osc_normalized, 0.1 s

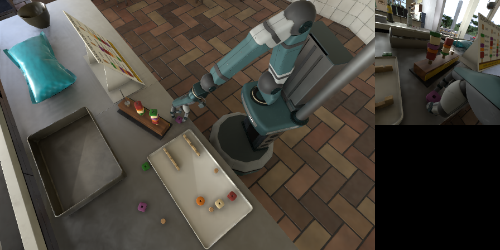R 534 52 20, 20 39 -90, 88 -47 0, 17, tips 15 24 124, 16 68 125, 6 44 66. Camera 583 477 810, -9 -43 -90, -97 23 -1

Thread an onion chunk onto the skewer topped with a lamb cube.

[0.010, -0.003, 0.068, -0.001, 0.000, -0.008, 0.96, 0.000, 0.000, 0.000, 0.000, 0.000, 0.000, 0.000, 0.000, -0.010]
